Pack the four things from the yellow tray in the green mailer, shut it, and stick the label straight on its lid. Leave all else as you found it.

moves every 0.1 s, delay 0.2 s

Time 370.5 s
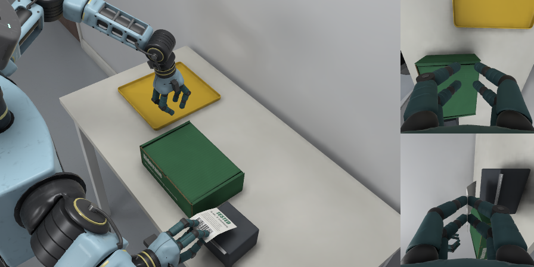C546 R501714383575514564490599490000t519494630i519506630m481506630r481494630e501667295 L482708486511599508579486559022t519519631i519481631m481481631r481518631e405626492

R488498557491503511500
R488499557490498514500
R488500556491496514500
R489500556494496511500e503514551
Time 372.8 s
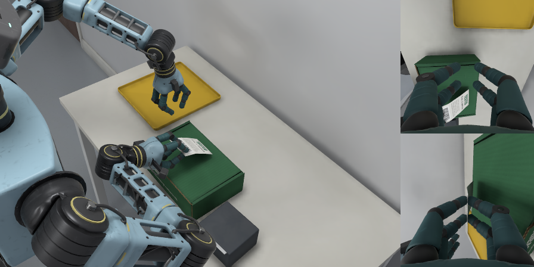C546 R488714447574538556470593477000t519494630i519506630m481506630r481494630e495692356 L481709486511599508579486559022t519519631i519481631m481481631r481518631e405626492

hold
R499506499500500501500 L506502492
R498512498498500503500 L513505484
R498517497497500505500 L521508475
R497517496495500507500 L526509471
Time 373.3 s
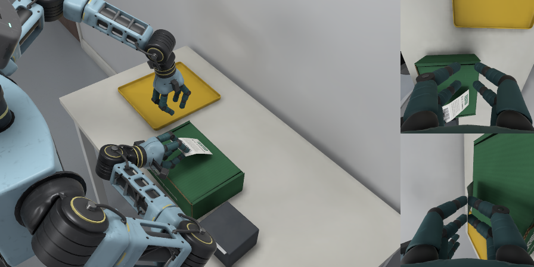C546 R488714447574538556470593477000t519494630i519506630m481506630r481494630e495692356 L482709485511599508579486559022t519519631i519481631m481481631r481518631e405626492

R496516496494500508500 L528510468
R496513496494500508500 L528511467
R497508497495500506500 L528511467
L528510468
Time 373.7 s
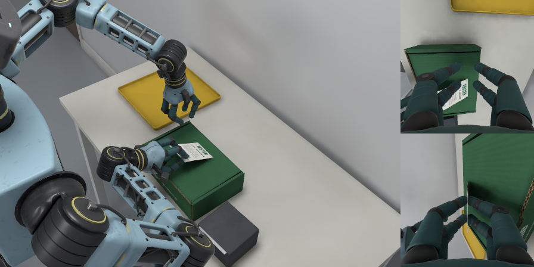C546 R487720446571546554464589472000t519494630i519506630m481506630r481494630e494693355 L490712477511599508579486559022t519519631i519481631m481481631r481519631e415628488

L528511468
L526513470
L520517476e522513479
L513522483e518515483
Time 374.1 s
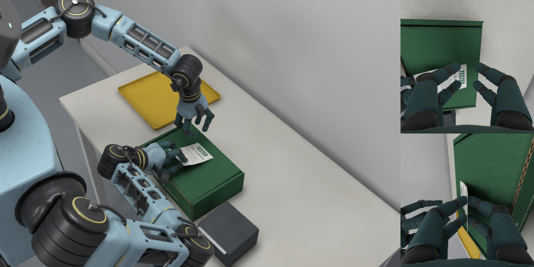C546 R487723445569552551459586468000t519494630i519506630m481506630r481494630e494693355 L500716467510599508579487560022t519519631i519481631m481481631r481519631e426632481

L506524491e511514489
L501524496
L499519499
R499499500 L499514500
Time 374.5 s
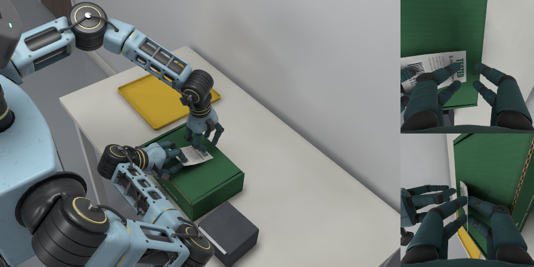C546 R487723445569552551459586468000t519494630i519506630m481506630r481494630e494693355 L506723460511599508579487559022t519519631i519481631m481481631r481519631e432637475

L499508500
hold
hold
hold
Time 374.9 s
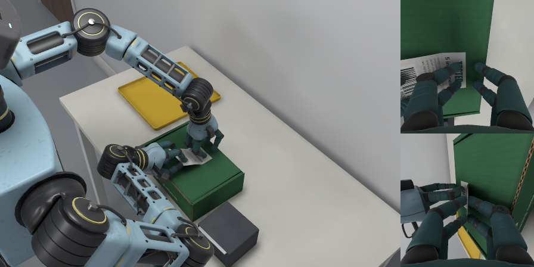C546 R487723445569552551459586468000t519494630i519506630m481506630r481494630e494694355 L506727460511599508579486559021t519519631i519482631m481482631r481519631e433640474

R498500499t500504498i500495498m500494497r500506497 Lm500498501
R497500498t500499500i500501500m500501500r500501500 Li500498501
R495499497t500498500i500502500m500502500r500498500
R494499496t500496500i500504500m500504500r500496500
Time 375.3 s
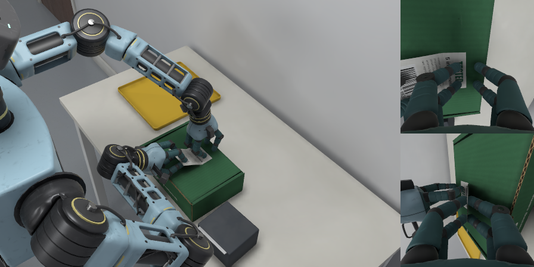C546 R487723445569552551459586468000t519494630i519506630m481506630r481494630e494694355 L506728460511599508579486559021t519519631i519482630m481482631r481519631e433640474

R494499496t500493500i500507500m500506500r500493500 Lm500497501
R494499496t500493500i500507500m500506499r500493500
R494499496i500504500
Rm500501498 Li500498501
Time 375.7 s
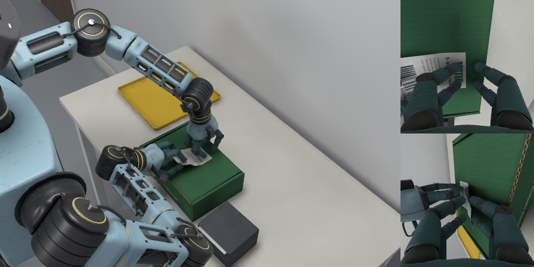C546 R486723445569551551459586469005t519490631i519511630m481513632r481490630e493694355 L506728460511599508579487559022t519519631i519481631m481482631r481519631e433640474

Ri500500501r500499501 Li500498502
R495499498 Lm500498502
Rm500498498
R495499498m500497498
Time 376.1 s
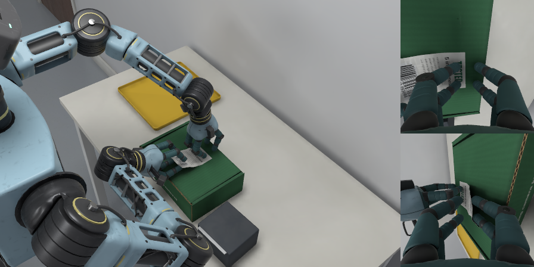C546 R485723444569551551460586469014t519485631i519515631m481518632r481486631e493694355 L506727460511599508579487559022t519519631i519481631m481481631r481519631e433640474

Rm500496498
hold
hold
Rm500496499
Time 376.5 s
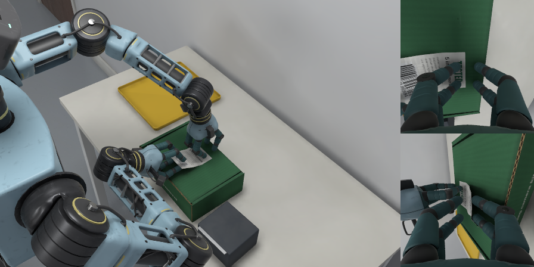C546 R485723444569551551460586469014t519485631i519515631m481517631r481485631e493694355 L506727460511599508579487559022t519519631i519481631m481481631r481519631e433640474

hold
Lm500497501
R498499499
Rm500498499
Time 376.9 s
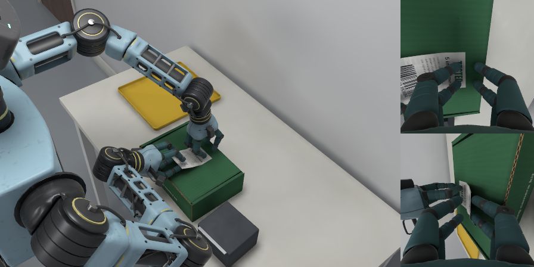C546 R484723443569551551459586469014t519485631i519515631m481515631r481485631e493694355 L506727460511599508579487559022t519519631i519481631m481481631r481519631e433640474

R498499499 Lm500497500
R497500498
Rm500501501 Li500497500
L499504500
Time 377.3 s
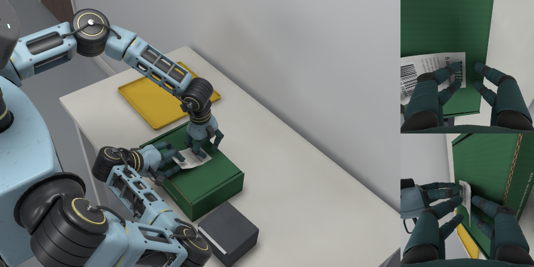C546 R484722443569551551459586469014t519485631i519515631m481513630r481485631e493694355 L506727460511599508579487559022t519519631i519482631m481481631r481519631e433640474

hold
Li500497501
hold
hold
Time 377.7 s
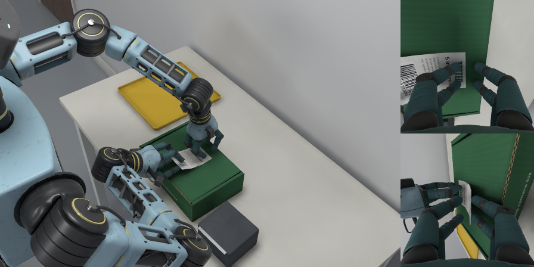C546 R484723443569552551459586468014t519485631i519515631m481515631r481485631e493694355 L506728460511599508579486559022t519519631i519481630m481481630r481519631e433640474

Li500496502m500498502
hold
hold
hold
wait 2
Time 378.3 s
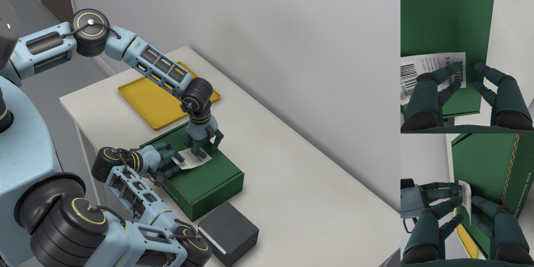C546 R484723443569552551459586468014t519485631i519515631m481515631r481485631e493694355 L506727460511599508579486559021t519519631i519482631m481481631r481519631e433640474

Lm500497501
Li500495501
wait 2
R492499495
R485498488 L499503500
R482496478501500499500 L499497500
R486495469502500498500 L498491499
R500495461503500497500 L492488495500500501500m500498501
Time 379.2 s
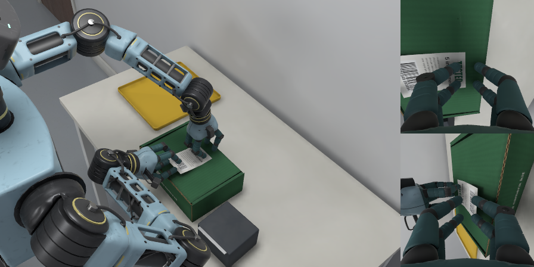C546 R481722441568552552459586468014t519485631i519515631m481515631r481485631e492695354 L506727460511599508579486559022t519519631i519481631m481481631r481519631e433640474

R514495454504501495500e520490462 L485488489499500502500i500501500m500501500
R526494452505501494500 L480495486498500503500i500503499m500502499
R532494452505501493500 L479503485497500503500
R536493455505501493500 L485511489
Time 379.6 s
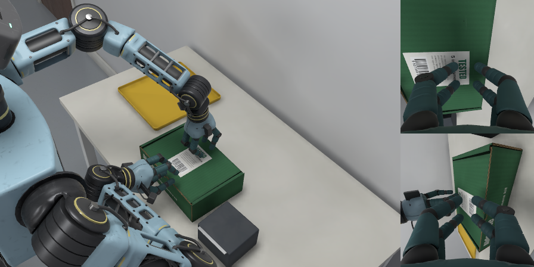C546 R482721428570547553463588472014t519485631i519515631m481515631r481485631e495695346 L503724458510599507579488559025t519519631i519478632m481479632r481519631e432637475

R539493458505501492500 L491515494
R541492461505500492500 L496512498i500501500
R543492463505500492500
R543492465505500493500
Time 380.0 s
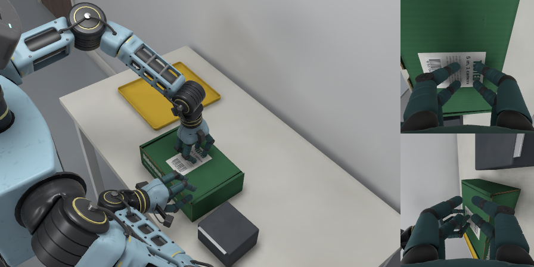C546 R494718413574538556470593477014t519485631i519515631m481515631r481485631e503687329 L499728455508600505580491560023t519519631i519480631m481481631r481519631e431637476

R543493468505501493500
R536494474504501494500 L500503501500500500500
R528495480503500495500
R517496488502500497500
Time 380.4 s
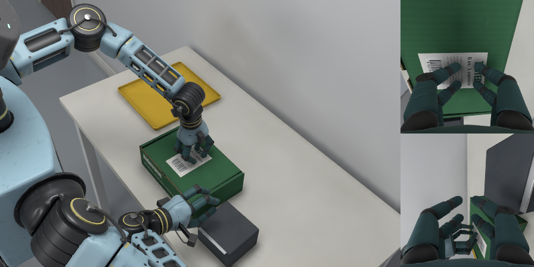C546 R509715402577528558477596483014t519485631i519515631m481515631r481485631e506676312 L498728454507600505580491560022t519519631i519481630m481482631r481519631e431638476

L499503501i500500501m500498501
hold
hold
hold
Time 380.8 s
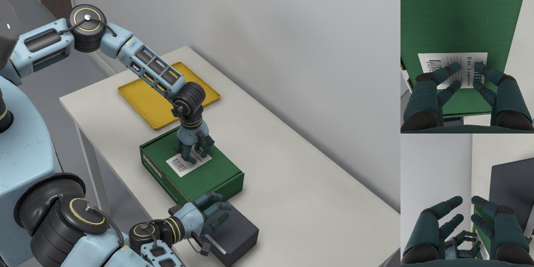C546 R515714398577524558480597485014t519485631i519515631m481515631r481485631e506670304 L498728454507600505580492560022t519519631i519481631m481482631r481519631e431638476

Lm500498501
Li500499501
L499502501
L499496501m500497501
L498490500
L491487495i500500501m500498501
L483488489i500501500m500501500
L478495484
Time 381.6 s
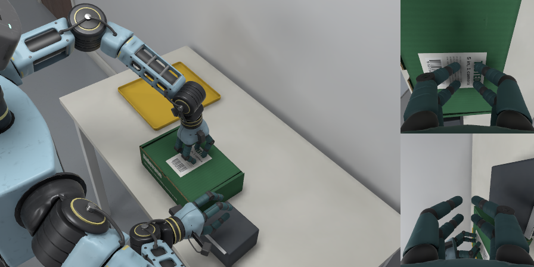C546 R515714398578525558480597485014t519485631i519515631m481515631r481485631e506670304 L499727455507600505580491560023t519519631i519480631m481480632r481519631e431637477

L477504484
L483511489
L491515494
L496512498
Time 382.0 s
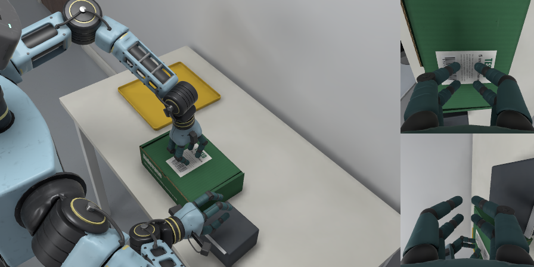C546 R515714398578524558480597485014t519485631i519515631m481515631r481485631e505670304 L493725450508600505580491560022t519519631i519481632m481480632r481519631e429634478

hold
hold
Li500498500m500499500
hold
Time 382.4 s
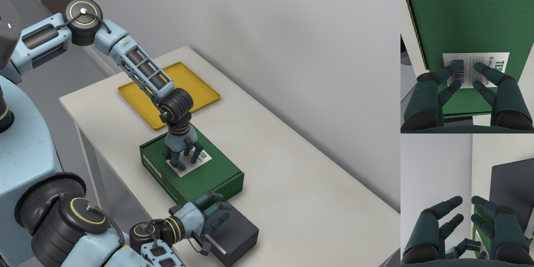C546 R515714398578524558480597485014t519485631i519515631m481515631r481485631e506670304 L490728449507600505580491560021t519519631i519482631m481482631r481519631e429635478

hold
Li500497501m500498501
hold
R499500500
Li500497501
Li500496501m500498501
Li500496502
Lm500497502
hold
Li500496502
hold
Li500495501
hold
R499499501
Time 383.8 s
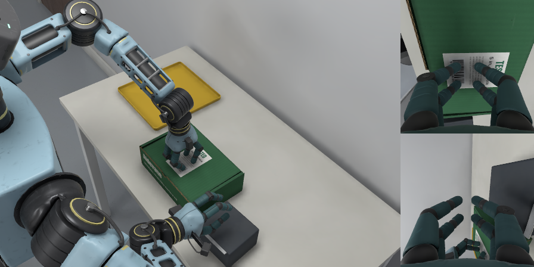C546 R515714398578524558480597485014t519485631i519515631m481515631r481485631e505670304 L491728449507600505580492560022t519519631i519481631m481481631r481519631e429635478

Lm500497501
Li500495502
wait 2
Rt500488501i500512500m500512500r500488500 L499492500t500511500i500482501m500484501r500512501
Rt500482501i500518500m500518500r500482500 L498480501t500519499i500471499m500473499r500520500
Rt500485500 L494464506i500472499m500475499
L487456513t500509500i500491499m500491499e480472512
L475459525t500503500i500503500m500501500r500504500
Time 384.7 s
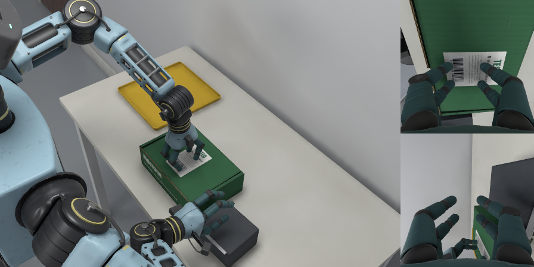C546 R515714398578525558480597485039t519472632i519527632m481527631r481474632e506670304 L491725449507600505580491560054t519533631i519462632m481464632r481531632e428634479

Rm500502500 L465468536
L457477545i500505500m500503500
L454483550
L453485550
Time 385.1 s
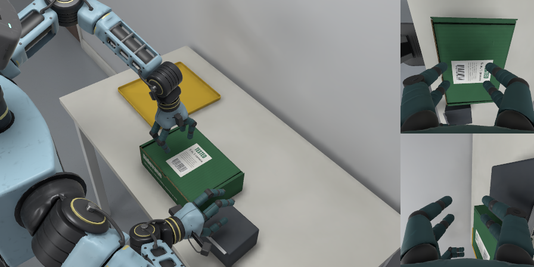C546 R515714398577524558480597485049t519467631i519533631m481533631r481468631e505670304 L483712457508600505580491560062t519538631i519460631m481460631r481538631e419625485

L455487547
L461489539e449508517
L470492530e460510512
L481495519
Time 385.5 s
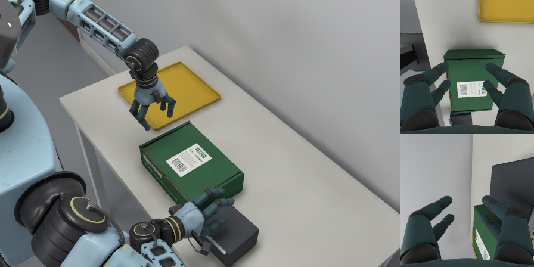C546 R515714398577524558480597485049t519467631i519533631m481533631r481467631e506670304 L468707473508600505580491560060t519538631i519462631m481461631r481538631e399623494

hold
L497499503
hold
hold
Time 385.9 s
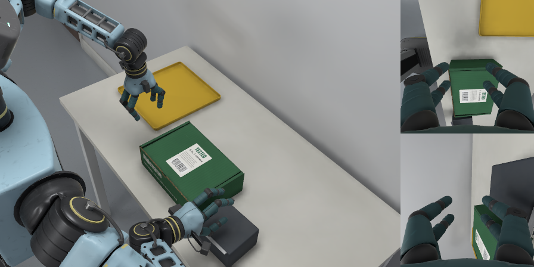C546 R515714398578524558480597485049t519467631i519533631m481533631r481467631e506670304 L461705480508600505580491560060t519538631i519462631m481461631r481538631e388625497

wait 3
R498500499 L499500500
hold
hold
R499499499 L499499500
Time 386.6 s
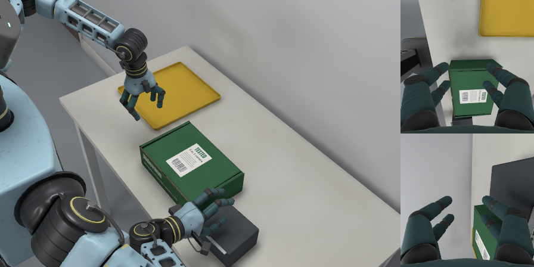C546 R515714398578524558480597485049t519467631i519533631m481533631r481467631e506670305 L461705480507600505580491560060t519538631i519462631m481461631r481538631e388625496

hold
hold
hold
hold
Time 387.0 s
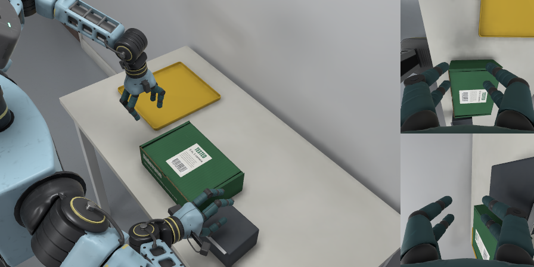C546 R515714398578525558480597485049t519467631i519533631m481533631r481467631e505670304 L461705480507600505580491560060t519538631i519462631m481461631r481538631e388625497

hold
hold
hold
hold
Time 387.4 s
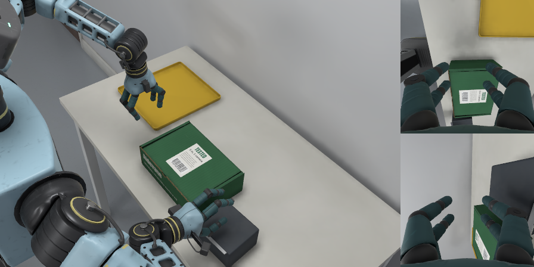C546 R515714398578524558480597485049t519467631i519533631m481533631r481467631e505670304 L461705480507600505580491560060t519538631i519462631m481461631r481538631e388625497

done
